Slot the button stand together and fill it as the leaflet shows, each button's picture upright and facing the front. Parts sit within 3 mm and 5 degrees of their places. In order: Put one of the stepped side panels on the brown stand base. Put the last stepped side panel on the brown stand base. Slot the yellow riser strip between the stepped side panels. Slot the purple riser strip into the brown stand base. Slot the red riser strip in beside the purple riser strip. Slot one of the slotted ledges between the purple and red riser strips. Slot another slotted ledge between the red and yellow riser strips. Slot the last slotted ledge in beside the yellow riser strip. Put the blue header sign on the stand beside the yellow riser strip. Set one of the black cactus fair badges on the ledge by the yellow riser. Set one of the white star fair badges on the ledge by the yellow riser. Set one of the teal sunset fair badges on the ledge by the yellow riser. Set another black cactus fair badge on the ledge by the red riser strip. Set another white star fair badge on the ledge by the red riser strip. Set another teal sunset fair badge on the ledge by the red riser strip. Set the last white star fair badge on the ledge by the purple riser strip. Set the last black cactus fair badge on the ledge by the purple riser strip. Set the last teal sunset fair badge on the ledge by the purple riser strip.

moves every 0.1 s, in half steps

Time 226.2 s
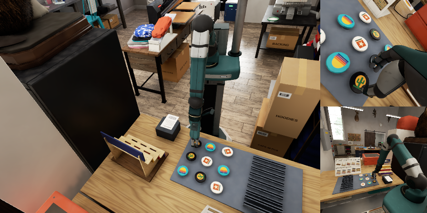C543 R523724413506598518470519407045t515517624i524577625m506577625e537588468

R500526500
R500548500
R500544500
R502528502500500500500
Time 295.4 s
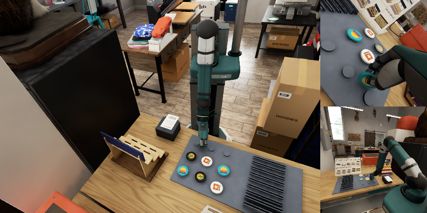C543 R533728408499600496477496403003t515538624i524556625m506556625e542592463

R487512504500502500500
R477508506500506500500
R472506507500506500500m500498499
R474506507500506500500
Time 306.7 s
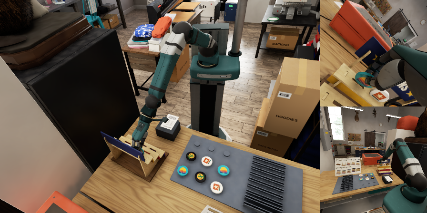C543 R450694385479596483447474419003t515537624i524554626m506555625e515595474

R502502498497500504500
R502502500
R500502500
R502504502500500500500
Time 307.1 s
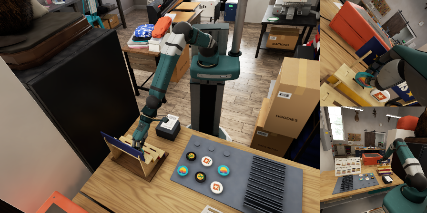C543 R450694385478596482448472419003t515537624i524554626m506555625e515595473

R502506502
hold
R500504500
hold
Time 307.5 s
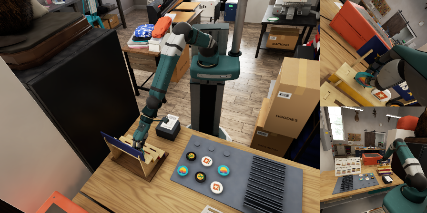C543 R450695385478596482448472419003t515537624i524554626m506555625e515595473

hold
hold
R500500498502500500500t501505499m500498499
R500502498504498499500
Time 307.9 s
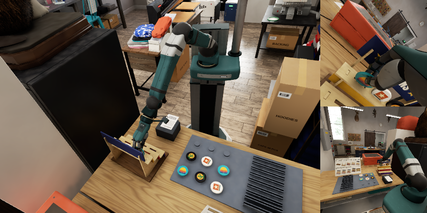C543 R450696385478596482448473419003t515537624i524554626m506555625e515595473

R500502498504498499500t501504499i499497499m500499499
hold
R500502500498500502500t500504499i499498499
R498502498493500505500
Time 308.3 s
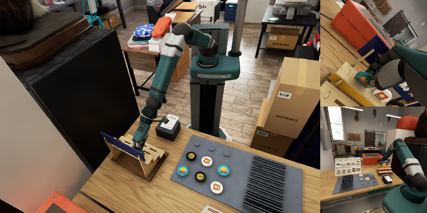C543 R450696385478596482449473419003t515536624i524555626m506555625e515596473

R498502498491500506500
R498502498488500508500
R498504498486502508500
R500506500484502509500
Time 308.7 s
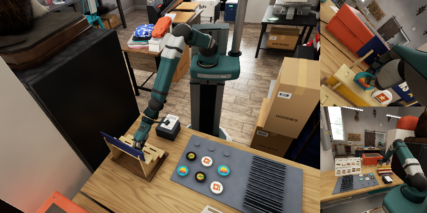C543 R450696384472592474450462422004t515537624i524555626m507556625e514596472

R500506500486500508500
R500502500493500505500
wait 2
Rt500503499i500498499
Rt500501500i500499500m500499500
Rt500499500i500501500m500501500
Rt500497500i500503500m500503500
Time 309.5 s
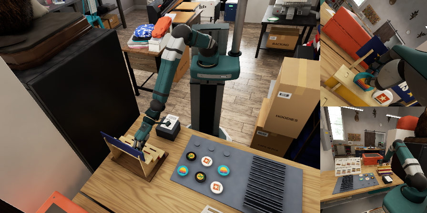C543 R450697384469590469451457424005t515536625i524556626m507556626e514597472

Rt500496500i500504500m500504500
hold
Rt500499500i500503500m500502500
hold
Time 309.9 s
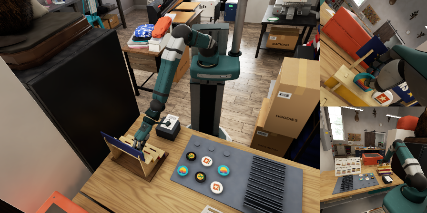C543 R450697384469590469451457424013t515533624i524560626m507560626e514597472

hold
hold
R500498502500496512500
R498498502502490523500
R498498500
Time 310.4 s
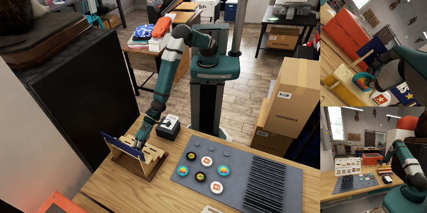C543 R449696384462587469458454422013t515533624i524560626m507560625e514598472

R498498498499498504500
hold
hold
R500494502
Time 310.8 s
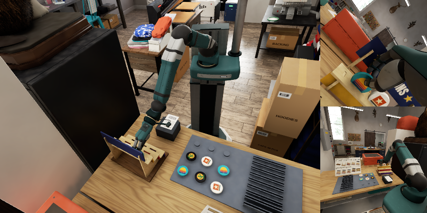C543 R449696384461586468459453422013t515533624i524560626m507560625e514598472

R502488502
R502480502
R503476505
R506472511
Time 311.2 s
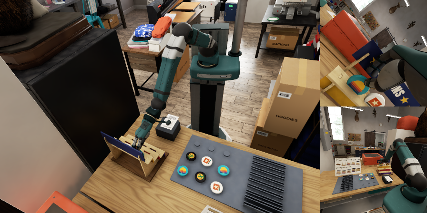C543 R449692384461586468459453422013t515533624i524560626m507560625e515595473

R511470516
R508482514
hold
hold
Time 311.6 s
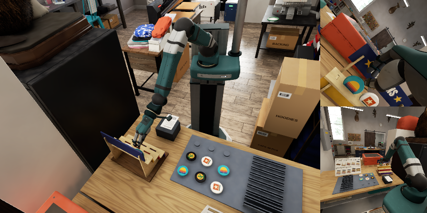C543 R451688387461586468459453422013t515533624i524560626m507560625e517591476

hold
R499504496496498509500t500498500i500502500m500502500
R496508489492496519500
R496510489493496517500
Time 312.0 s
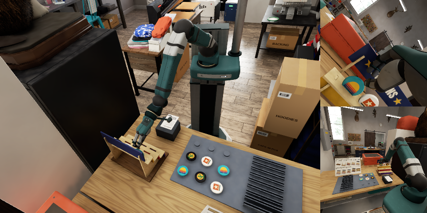C543 R450689386456583465464448422015t515532624i524562626m507562625e516593474

R498508491494498511500
R499514496497498508500
R500522498
R500528498
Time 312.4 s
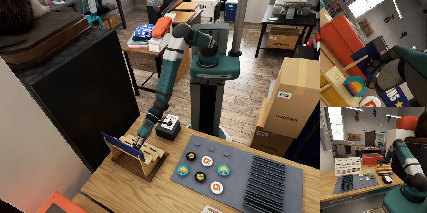C543 R450692384451579462468444423017t514531624i524562626m507562626e515597472

R500526500
R498514500
R498504498
R499498496
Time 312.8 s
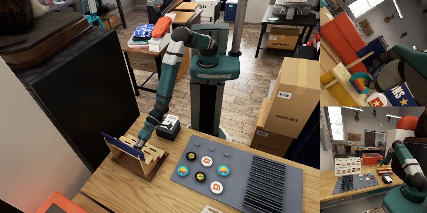C543 R449696384451579462468444423017t514531624i524562626m507562626e514599471

R499498496
R498500498
hold
R500494502
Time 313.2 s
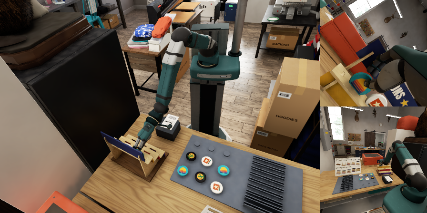C543 R449696383451579462468444423017t514531624i524562626m507562626e513600470

R502486502
R504480503
R503476505
R506472511
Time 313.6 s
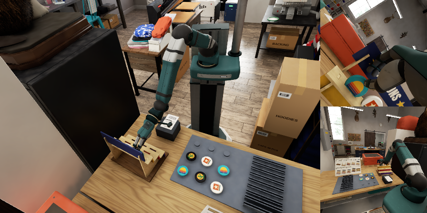C543 R450692384451579462468444424017t514531624i524562626m507562626e515597472

R511470518
R508482514
hold
hold
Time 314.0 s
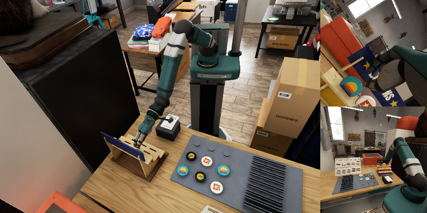C543 R451687386451579462468444424017t514531624i524562626m507562626e516593474

R500500500
hold
R522508500503498494500t501489500i500511500m500511500
R559526501509494485500t501486500i500515500m500515500
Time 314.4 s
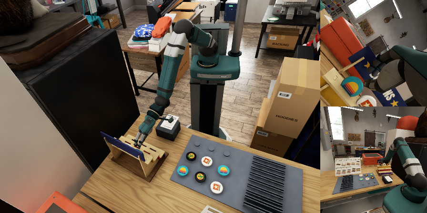C543 R453688387453580463468445423020t515529625i524564626m507564626e517592474

R585536501514492480500
R595540503516490479500
R595540501516490479500
R596542499518490479500
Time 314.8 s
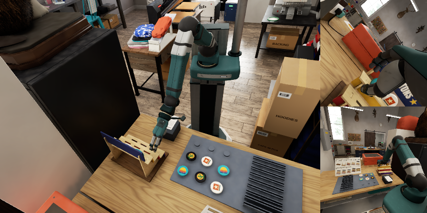C543 R473697387468590470466459415045t515517624i524577626m507577626e523590473

R594542495520490479500
R594542487520490481500
R588542474520490481500
R582542454522490482500
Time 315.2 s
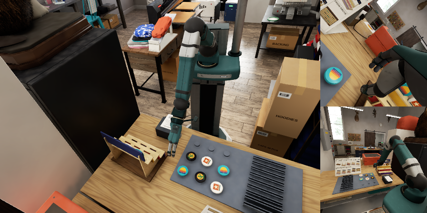C543 R493707385483597482468477408046t515517624i524577626m507577626e529591469

R578544441524490482500
R575544434523490484500
R572544432521492486500
R572544432521494486500
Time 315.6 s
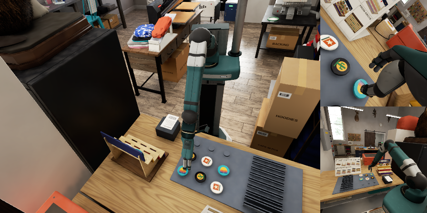C543 R510717372497600499473498404046t515517624i524577626m507577626e534601459

R566538441520494489500
R551530454516494493500
R532518471509498496500
R514506488
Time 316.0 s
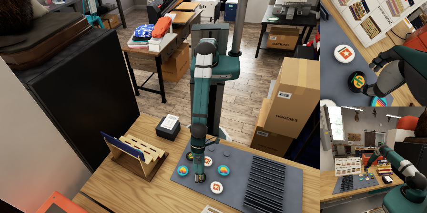C543 R521724362503599512477512404046t515517624i524577626m507577626e538612451

hold
hold
hold
R500528500
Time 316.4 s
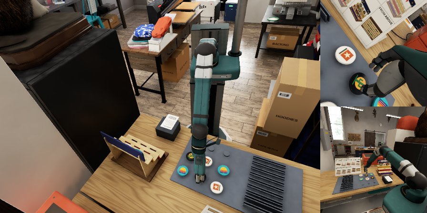C543 R521724362503599511477512403046t515517624i524577626m507577626e539612451

R498554500500498500500
R498548498
R500528500
R499516504498500500500
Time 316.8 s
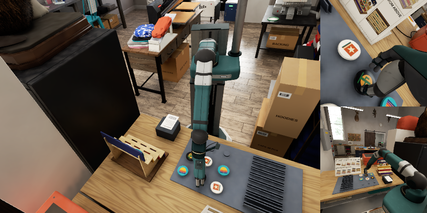C543 R521733362503599512477512403046t515517624i524577626m507577626e538619449

R499512504496500501500
R502510502496500501500
R501506504496500501500
hold
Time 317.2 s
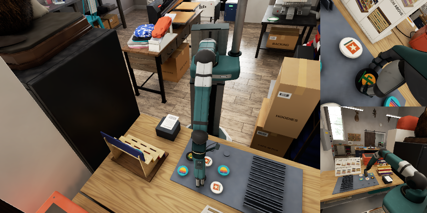C543 R521735362502600509477509403046t515517624i524577626m507577626e538619449

hold
R500500500
hold
hold
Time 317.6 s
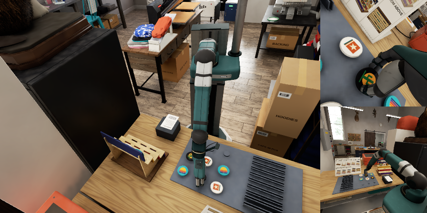C543 R521735363502600508477509403046t515517624i524577626m507577626e538619449

R502500502t500506500i500494500m500494500
R501500506
R501498506498500500500i500494500m500494500
R502498509496500501500t500505500i500494500m500500499
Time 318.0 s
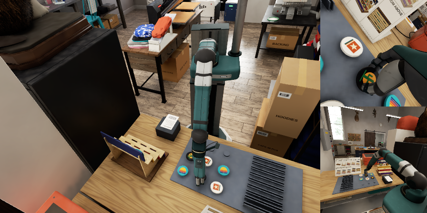C543 R522735363502600508477508403037t516522625i524572626m507575626e538618449

R502500509496500501500i500494500
R502498511496500501500t500504500i500499500
R502488513494500501500t500505500
R503476515491500502500t500501500i499496499
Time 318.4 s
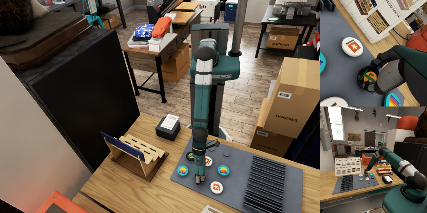C543 R522734365501600503477503403033t516526625i524570626m507577625e538615450

R505470517492500501500t500504499i499493499m500496499
R505474517t500508498i499491499m500495499
R503482517500500500500t499504500i500496500m500496500
R503484517i500496501m500496501
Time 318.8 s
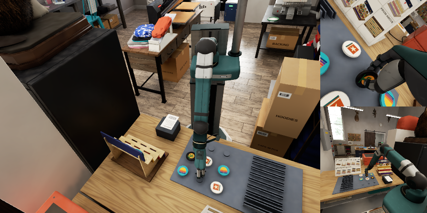C543 R523728368500600499477499403020t515532623i523562625m507572624e539608453

R505488517t500500501i500496500m500497501
R505494515t500502500i500495500m500496500
R502496509t500504500i500493500m500495500
Rt500504500i500495500m500495500
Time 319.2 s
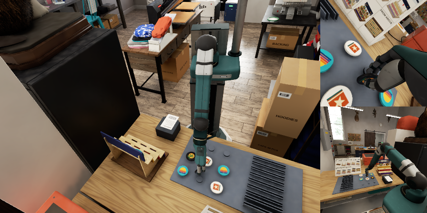C543 R524727371500600499477499403014t515533624i524557626m507567625e540605454

R500500502t500504500i500494500m500495500
Rt500504500i500495499m500495500
Rt500504500m500495500
Rt500499500i500499499m500495500
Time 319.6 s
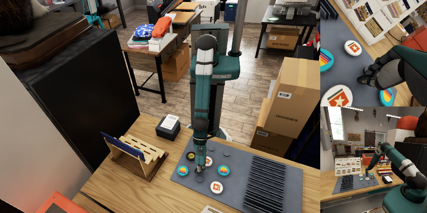C543 R524727372500600500477500403006t515536625i524552626m507561626e539605454

Rm500494500
Rt500505498i499497499m500499499
Rt501510497i499496499m499499498
Rt501514496i499494498m499498497
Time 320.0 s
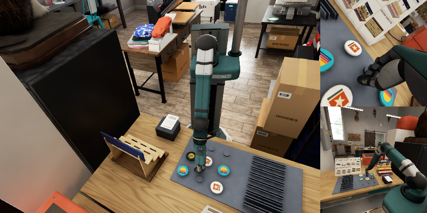C543 R524727372500600500477500403004t515536624i524552626m507559625e539605454

Rm499496498
Rt501510497i498493498
Rm500496499
Rt502510497
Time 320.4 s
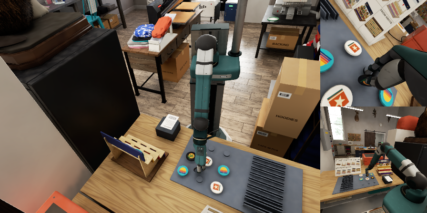C543 R524727372500600500477500403003t514538624i524552626m506558624e539605454

Ri498493497
Rt501508498i498495498m500497499
Rt500503499i500499499m500499499
Rt500499500i500501500m500501500
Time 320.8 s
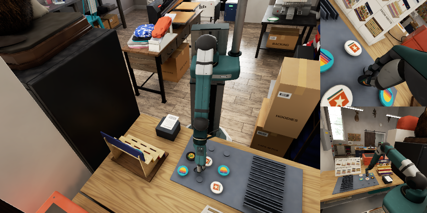C543 R524727372500600500477500403003t514537624i524552626m506558625e539605454

Rt500497500i500503500m500504500
Rt500496500i500504500m500505500
Ri500504500
Ri500508500m500500501
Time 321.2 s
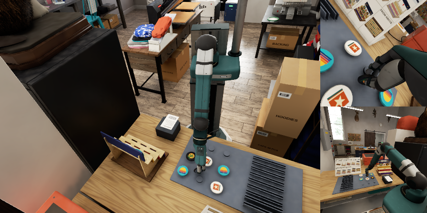C543 R524727372500600500477500403011t514533624i524556626m506563625e539605454

Rt501499500i500506500m500498501
Rt501500500i500503500
hold
hold
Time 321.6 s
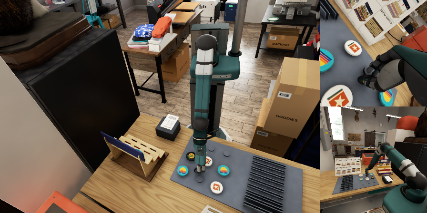C543 R524727372500600500477500403014t515533624i524561626m506561626e539605454

Rt500504500i500495500m500496500
Rt500505500i500494500m500495500
Rt500505500i499493500m500494500
Rt500505500i499493500m500494500
